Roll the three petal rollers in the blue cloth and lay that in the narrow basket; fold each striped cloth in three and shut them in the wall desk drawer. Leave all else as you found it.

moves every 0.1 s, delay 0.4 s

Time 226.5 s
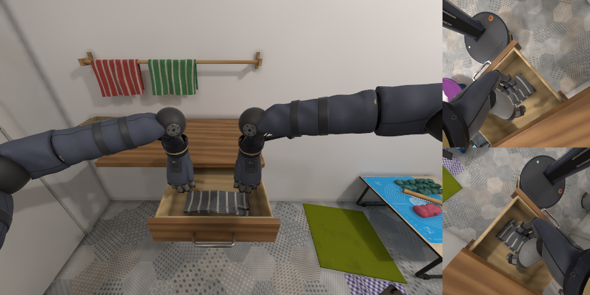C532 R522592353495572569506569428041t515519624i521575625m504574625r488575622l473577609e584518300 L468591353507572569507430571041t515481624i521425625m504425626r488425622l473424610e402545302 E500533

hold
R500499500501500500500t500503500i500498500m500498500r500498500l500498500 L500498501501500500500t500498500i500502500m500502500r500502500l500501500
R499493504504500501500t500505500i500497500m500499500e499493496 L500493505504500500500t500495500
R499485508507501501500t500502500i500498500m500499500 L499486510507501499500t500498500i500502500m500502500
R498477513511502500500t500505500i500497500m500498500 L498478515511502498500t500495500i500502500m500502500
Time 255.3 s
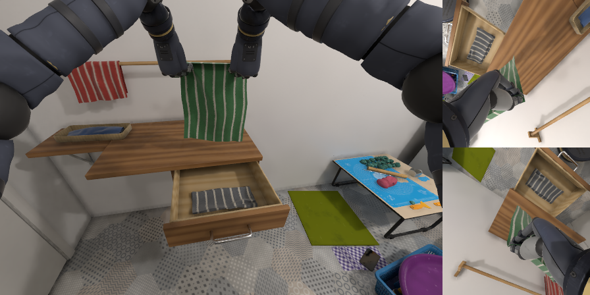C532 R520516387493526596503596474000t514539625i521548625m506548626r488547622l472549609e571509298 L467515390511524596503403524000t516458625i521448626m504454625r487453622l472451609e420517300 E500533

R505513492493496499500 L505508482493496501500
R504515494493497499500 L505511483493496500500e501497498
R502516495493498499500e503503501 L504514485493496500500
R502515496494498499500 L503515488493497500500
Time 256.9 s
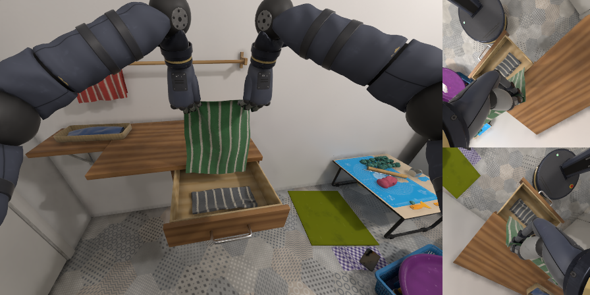C532 R524540377481558579513581443000t514539625i521548625m506548626r488547622l472549609e578518302 L472539370496557582497418557000t516458625i521448626m504454625r487453622l472451609e420521303 E500533

hold
hold
hold
hold
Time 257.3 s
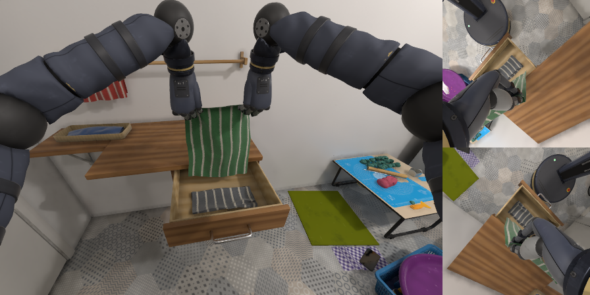C532 R524543377481561577515579440000t514539625i521548625m506548626r488547622l472549609e577518302 L472543369495561579496421561000t516458625i521448626m504454625r487453622l472451609e421523304 E500533

hold
hold
hold
hold
hold
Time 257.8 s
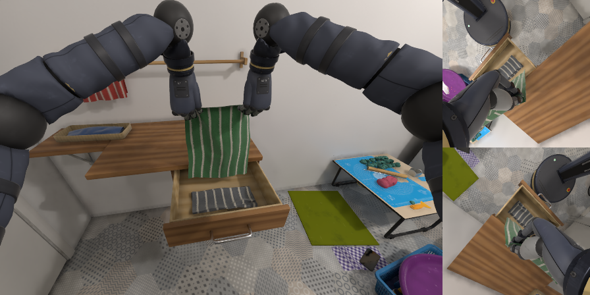C532 R524543377481561577515579440000t514539625i521548625m506548626r488547622l472549609e577518302 L472543369495561579496421561000t516458625i521448626m504454625r487453622l472451609e421523304 E500533

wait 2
R500503500499500500500 L501503500499500500500
R501507500 L501507500e499500500
R501511500499500500500 L501511501499500500500
R502513501499500500500 L501513501498500500500
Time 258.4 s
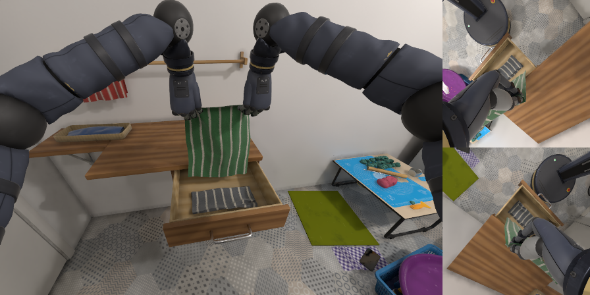C532 R524543377481561577515579440000t514539625i521548625m506548626r488547622l472549609e577518302 L472543369495561579496421561000t516458625i521448626m504454625r487453622l472451609e421523304 E500533

R502514501498500499500 L502515500498500499500
R502515500 L502515499
R501514497499500500500 L501514497499500500500
R502513495499500500500 L501512495
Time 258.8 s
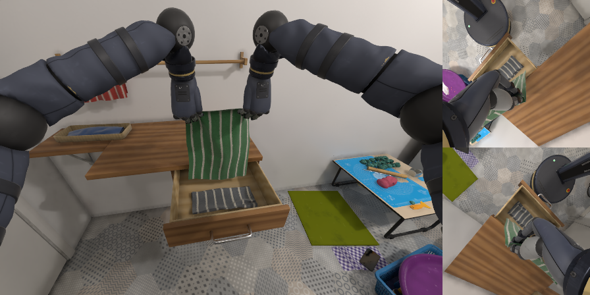C532 R525547377481562576515578439000t514539625i521548625m506548626r488547622l472549609e578519303 L473547369494562578496422562000t516458625i521448626m504454625r487453622l472451609e420524304 E500533

R502511492 L502511492499500500500
R502510489 L502510490
R502509488 L502509488
R502509488499500500500e510500496 L502509488
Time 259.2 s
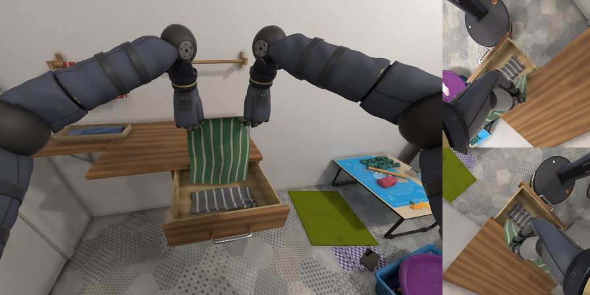C532 R525554376482564575515577438000t514539625i521548625m506548626r488547622l472549609e581523303 L474554368495564577496423564000t516458625i521448626m504454625r487453622l472451609e419528305 E500533

R502509489 L501509489499500500500
R501509489499500500500 L501509489
R502509489 L502509488498500500500
R502509489499500500500 L502509489e495501498
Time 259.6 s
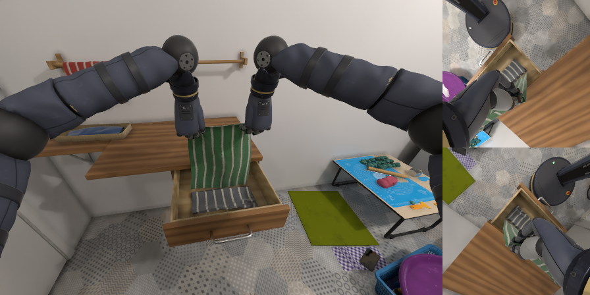C532 R526558372482564574516577438000t514539625i521548625m506548626r488547622l472549609e585524302 L474558363495564577496423564000t516458625i521447626m504454625r487453622l472451609e416530305 E500533

R502509489498500500500 L502510489
R501510489 L501510489
R501510489 L501510489499500499500
R502510489 L502510490
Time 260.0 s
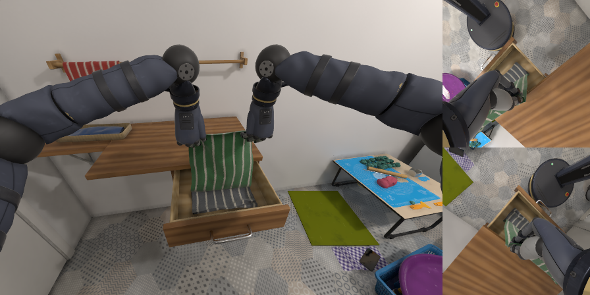C532 R527562367482565574516576437000t514539625i521548625m506548626r488547622l472549609e589525301 L475562358495566575496425566000t516458625i521447626m504454625r487453622l472451609e414531304 E500533

R502510489499500499500 L502510490499500500500
R502510490 L502510489
R502510490499500500500 L502510489499500500500
R502510489 L502510490
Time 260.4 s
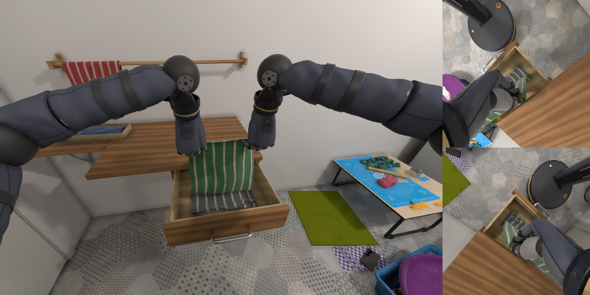C532 R528566362482566573516575436000t514539625i521548625m506548626r488547622l472549609e593527300 L476566354495566575495425566000t516458625i521447626m504454625r487453622l472451609e412532304 E500533

R502510489499500500500e507500496 L502510490499500500500
R502510490 L502510489
R502510490 L501510489499500500500
R502511489499500500500 L501511490
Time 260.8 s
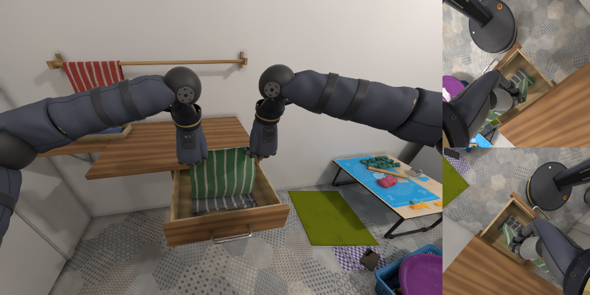C532 R529571358482567572516574435000t514539625i521548625m506548626r488547622l472549609e596529299 L477571349495567574495426567000t516458625i521447626m504454625r487453622l472451609e410534304 E500533

R502510489 L502511490499500500500
R502510490499500500500 L502510489
R502509491 L502508490
R501508491 L501508491
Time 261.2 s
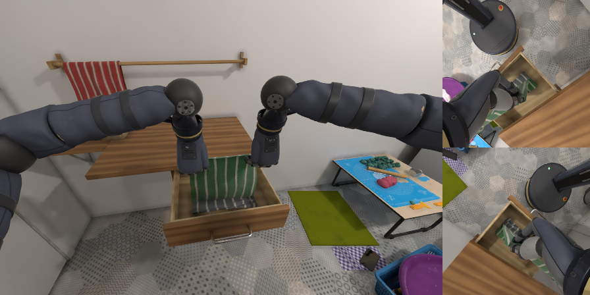C532 R529576353482567572516574435000t514539625i521548625m506548626r488547622l472549609e598529298 L477576345495567574495426567000t516458625i521447626m504454625r487453622l472451609e409536304 E500533

R501506493 L501507493499500500500
R501504495 L501505495
hold
R500501499
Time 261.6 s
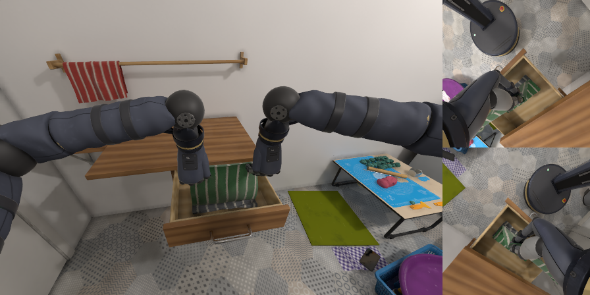C532 R530580349482568571516573434000t514539625i521548625m506548626r488547622l472549609e601531297 L478579341495568573495426568000t516458625i521447626m504454625r487453622l472451609e409538304 E500533

hold
hold
hold
hold
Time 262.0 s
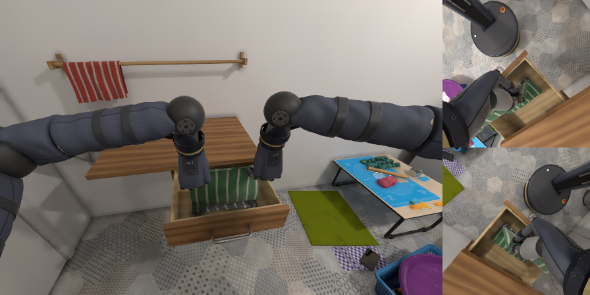C532 R530581348482568571516573434000t514539625i521548625m506548626r488547622l472549609e601532297 L478581339495568573495427568000t516458625i521447626m504454625r487453622l472451609e408539304 E500533

hold
hold
hold
hold
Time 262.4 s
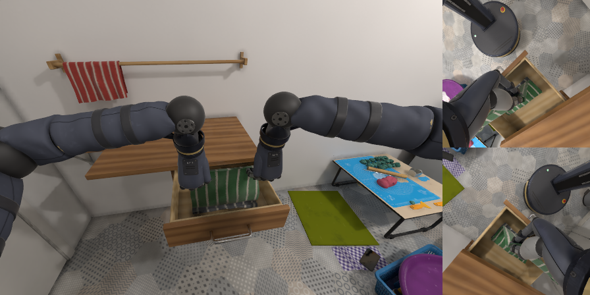C532 R530581348482568571516573434000t514539625i521548625m506548626r488547622l472549609e601532297 L478581339495568573495427568000t516458625i521447626m504454625r487453622l472451609e409539304 E500533

R500502503 L500502502e499498499
R499505506499500500500 L499505505
R498508509 L498508509499500500500
R498510510499500499500 L498510511
R498511511 L498511512
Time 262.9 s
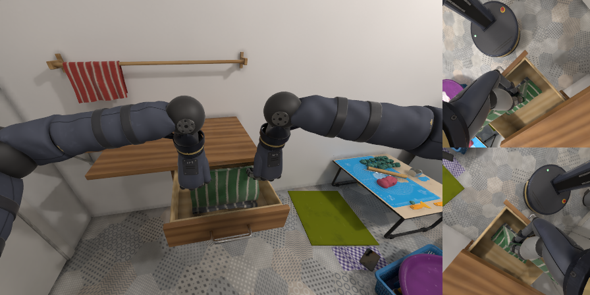C532 R530581348482568571516573434000t514539625i521548625m506548626r488547622l472549609e601532297 L478581340495568573495427568000t516458625i521447626m504454625r487453622l472451609e409538304 E500533

R499510511 L498511511499500500500
R499510511499500500500 L499511511
R498510511e493502505 L499510511
R498510512499500500500 L498510511499500499500
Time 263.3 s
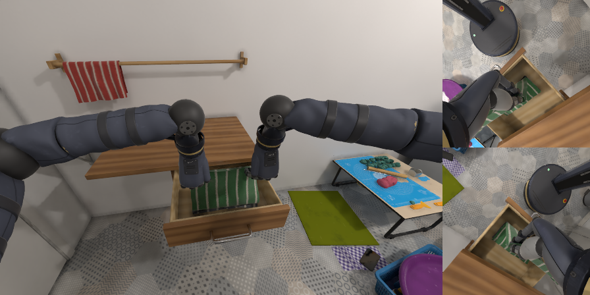C532 R530585352483569570517572433000t514539625i521548625m506548626r488547622l472549609e599534299 L478585344495569572495428569000t516458625i521447626m504454625r487453622l472451609e409540305 E500533

R498510512 L497510511
R498511511 L497510512499500500500
R498510511 L498510512
R498509512499500500500 L499510512
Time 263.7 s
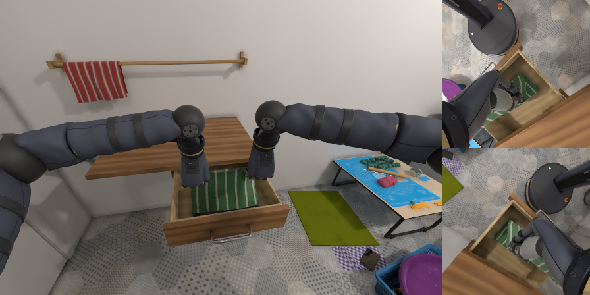C532 R529590357483570569517571432000t514539625i521548625m506548626r488547622l472549609e596536302 L477590349495570571495429570000t516458625i521447626m504454625r487453622l472451609e409543306 E500533

R498509512 L498509512
R498509512 L497509512
R498510512 L498509512
R498509512 L498509512499500500500
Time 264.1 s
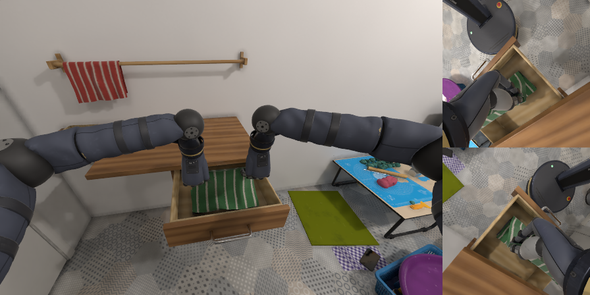C532 R528594362483571569517571431000t514539625i521548625m506548626r488547622l472549609e593538304 L476594354495571570495429571000t516458625i521447626m504454625r487453622l472451609e410546307 E500533

R498509512 L498509512
R498509512 L498509512
R498509512499500499500 L498509512
R498509512 L498510512
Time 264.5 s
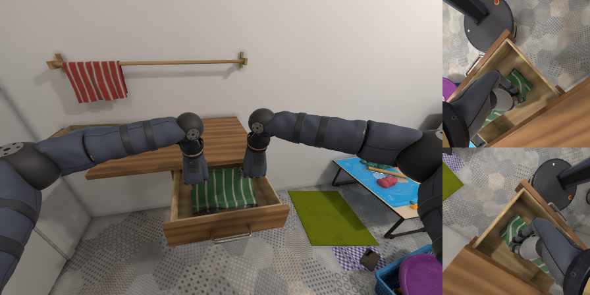C532 R527598368483571568517570431000t514539625i521548625m506548626r488547622l472549609e590541306 L475598359495571570495430571000t516458625i521447626m504454625r487453622l472451609e412548308 E500533

R497510512e490503504 L498509511e504502502
R498509511 L498508511e503501501
R499507510 L498507510
R499505507 L499506507
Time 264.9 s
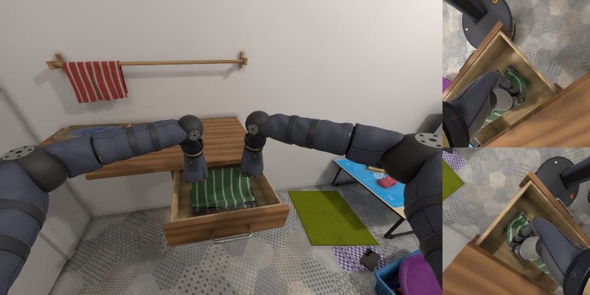C532 R526602373484572568517570430000t514539625i521548625m506548626r488547622l472549609e586544308 L474602365495572570495430571000t516458625i521447626m504454625r487453622l472451609e413551309 E500533

R499503505 L499504505
R499502503 L499502502499500500500
hold
hold
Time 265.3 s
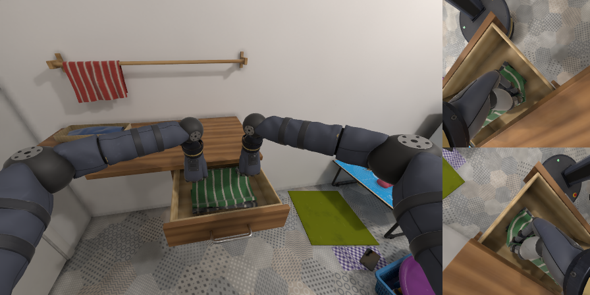C532 R526605377484572568517570430000t514539625i521548625m506548626r488547622l472549609e583545310 L473605369495572570495430571000t516458625i521447626m504454625r487453622l472451609e415551309 E500533

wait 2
R501502498499500500500 L501502499499500500500
R501505496497500500500 L501505497498500500500
R501508495496500499500 L501508495497500499500
R501509493496500499500 L501509493496500499500
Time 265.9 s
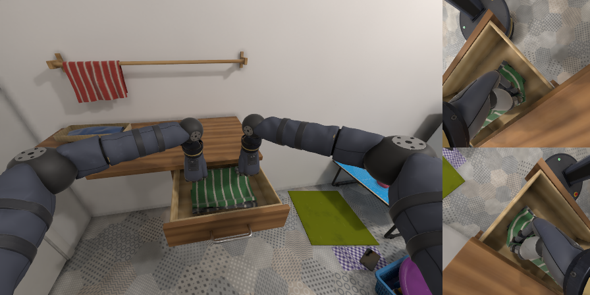C532 R525606378484572568517570430000t514539625i521548625m506548626r488547622l472549609e582546310 L473606370495572569495431572000t516458625i521447626m504454625r487453622l472451609e415552309 E500533

R501509492496500499500 L501509492496500500500
R502509491496500499500 L502509491496500500500
R502509490496500499500 L502508490496500500500
R502508489496500499500 L502508490496500500500
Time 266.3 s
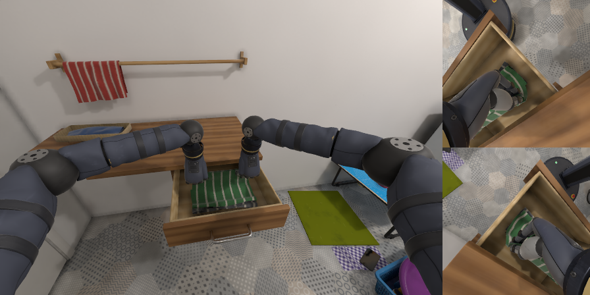C532 R526609376484575565518567428000t514539625i521548625m506548626r488547622l472549609e582547310 L474609368495574567495433574000t516458625i521447626m504454625r487453622l472451609e415553309 E500533

R502507490496500499500 L501508490496500499500
R502507490496500499500 L502507489496500499500
R502508490496500499500 L501507489496500500500
R502507489497500499500e503500499 L502507489496500500500
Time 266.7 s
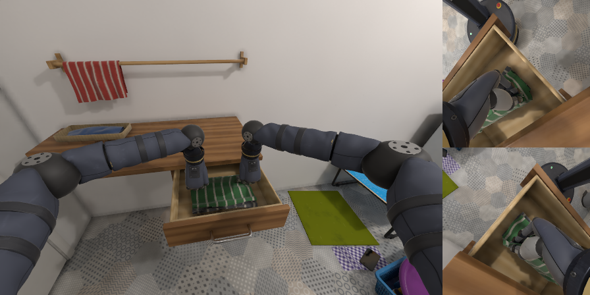C532 R526613371485579560519562423000t514539625i521548625m506548626r488547622l472549609e583549310 L474613363495579562495438578000t516458625i521447626m504454625r487453622l472451609e415556309 E500533

R503507489497500499500e503499499 L502507490496500500500
R503506489496500499500 L501506489497500500500
R503506489496500499500 L501506489497500500500
R503506489497500499500 L502506489496500499500
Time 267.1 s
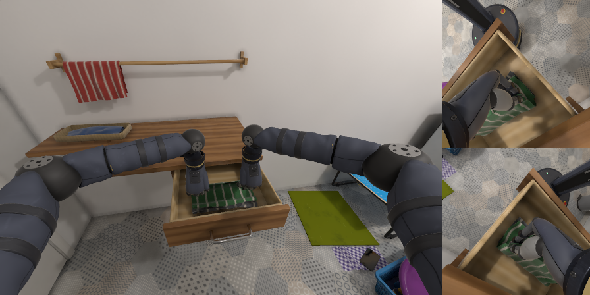C532 R527616368486582556520558421000t514539625i521548625m506548626r488547622l472549609e583550310 L475616359496582558494442581000t516458625i521447626m504454625r487453622l472451609e415557309 E500533

R503506489497500500500 L502506490496500499500
R502505490497500500500 L501505491497500500500
R502503493 L501503493
R501502495498500499500 L500502494499500500500
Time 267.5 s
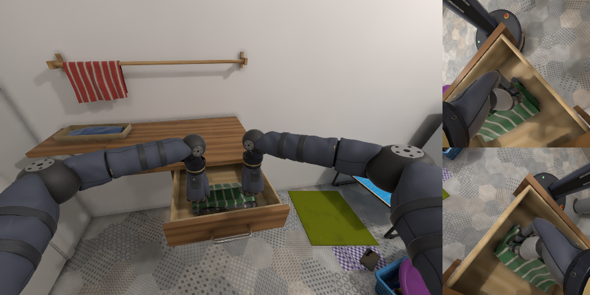C532 R529619362488585552521553418000t514539625i521548625m506548626r488547622l472549609e585551310 L476619354497585553494447585000t516458625i521447626m504454625r487453622l472451609e414559309 E500533

L500501497499500500500
hold
R501500500
hold
